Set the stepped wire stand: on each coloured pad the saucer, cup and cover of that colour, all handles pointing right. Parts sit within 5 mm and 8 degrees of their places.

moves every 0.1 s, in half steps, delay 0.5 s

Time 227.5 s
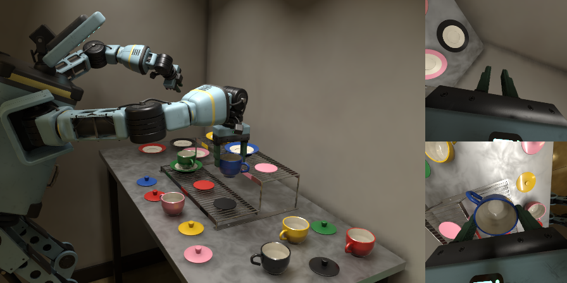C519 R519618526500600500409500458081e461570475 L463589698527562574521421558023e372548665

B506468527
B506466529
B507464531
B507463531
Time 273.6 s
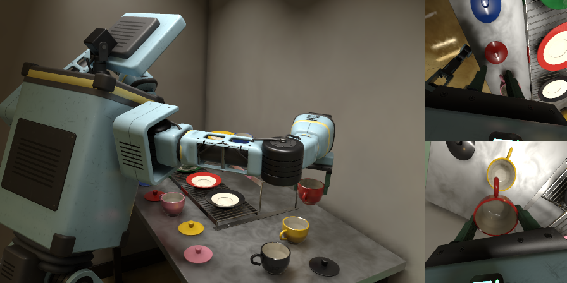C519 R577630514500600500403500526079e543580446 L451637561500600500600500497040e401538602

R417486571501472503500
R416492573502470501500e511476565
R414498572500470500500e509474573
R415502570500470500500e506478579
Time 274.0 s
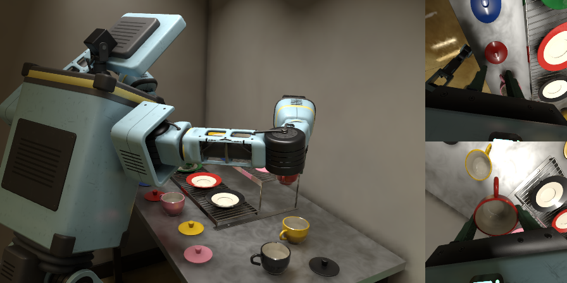C519 R560621528500600500400500505079e546576454 L451637561500600500600500497040e401538601

R418508569500470500500e503484581
R418512569502472501500e497484585
R416520568502472501500e491488587
R419528567500472500500e488496590
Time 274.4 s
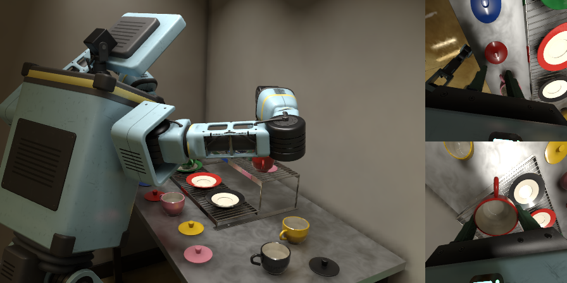C519 R541618543500600500401500483079e548571469 L451637561500600500600500497040e401538601

R422536565500472500500e482502591
R428544563500474500500e481512586
R435550555500476500500e477514580
R444548546502480501500
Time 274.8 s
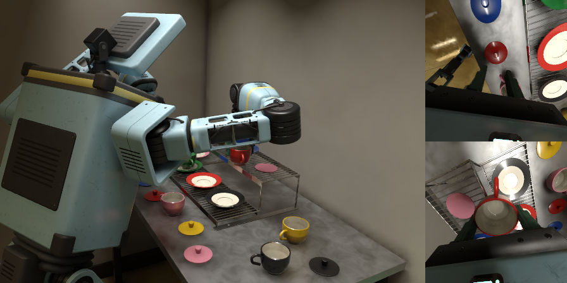C519 R523621558500600500408500462079e548567488 L451637561500600500600500497040e401538601

R456538536502486501500
R472530522500490500500
R485520513500494500500
R493510505
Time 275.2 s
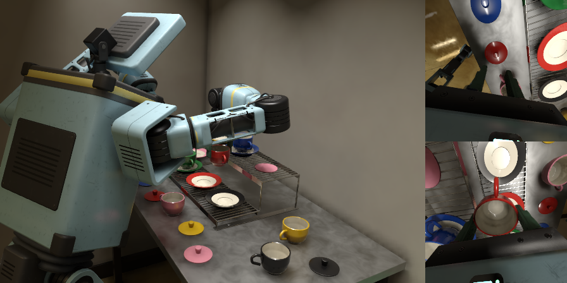C519 R506630572500600499417499444079e543569507 L451637561500600500600500497040e401538601

hold
hold
hold
R499504497
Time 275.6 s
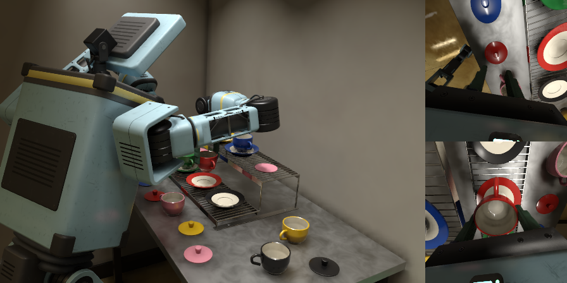C519 R497638578500600499424500435079e540573515 L451637561500600500600500497040e401538601

R497512496
R495522496
R495528496
R495534496
R497536496501500498500
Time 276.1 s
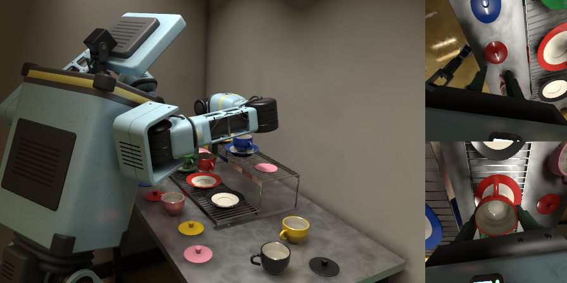C519 R497639579500600499424499435079e540573516 L451637561500600500600500497040e401538601

R499528497
R500518500
R500510500e499500502
R500506500500500500524e499496502
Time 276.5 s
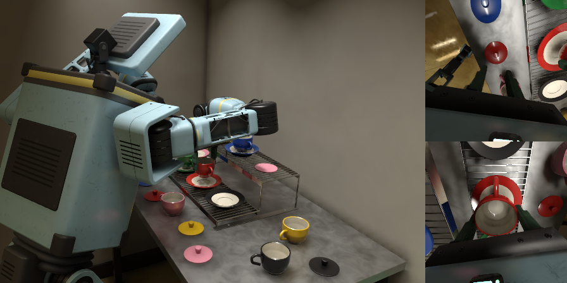C519 R496645578500600499424499435079e540576516 L451637561500600500600500497040e401538601

R500502500
hold
hold
hold
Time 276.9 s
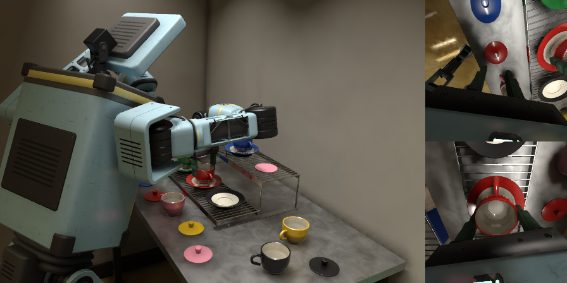C519 R496650577500600500424500435079e540579517 L451637561500600500600500497040e401538601

hold
R500492500
R500480500
R501464498
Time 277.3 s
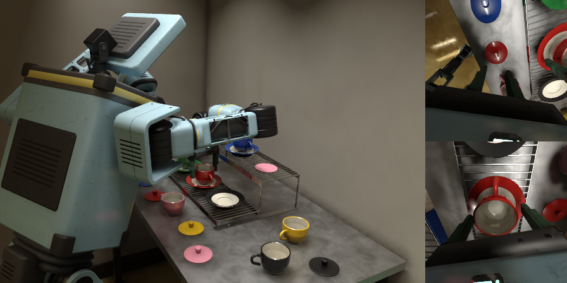C519 R496650577500600500424500435103e540578517 L451637561500600500600500497040e401538601

R503450493500498500500
R514438485500496500500
R526436470499494497497
R539444452498490495500e517466446
R553456437497486492500
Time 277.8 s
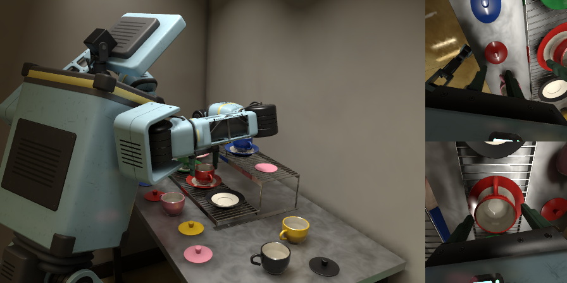C519 R496646577500600500424500435103e540576516 L451637561500600500600500497040e401538601

R562472426495484491500
R569484418494482490500
R572490415494480490500
R572494415494480490500e513506400
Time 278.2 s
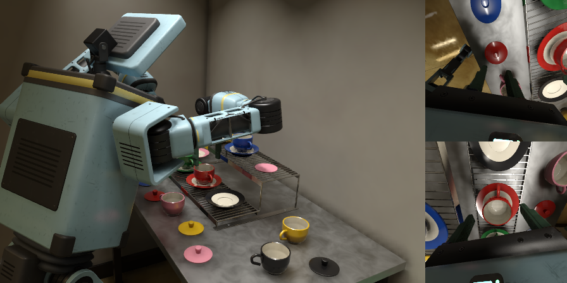C519 R501633571502600500427502431100e543570508 L451637561500600500600500497040e401538601

R570496414494482490500e507506399
R573496413494482490500
R572498415494482490500
R573500413494482490500
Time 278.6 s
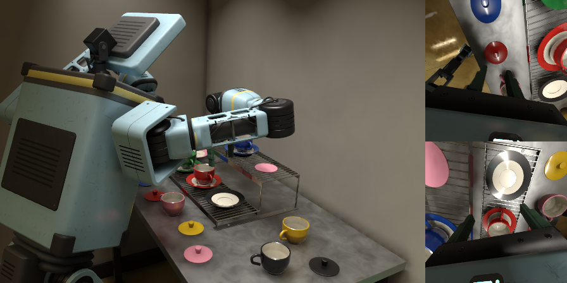C519 R516629554510600498438504422100e548570487 L451637561500600500600500497040e401538601

R571504412492480489500
R570510414492482489500
R569522418493482492500
R567534421493482492500
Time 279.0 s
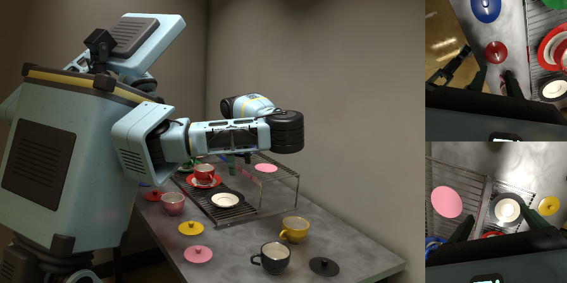C519 R532628535517598496450505414100e548573465 L451637561500600500600500497040e401538601

R562546426493484492500
R555554431493486492500
R548554443493488492500
R538546454495490493500e472516466
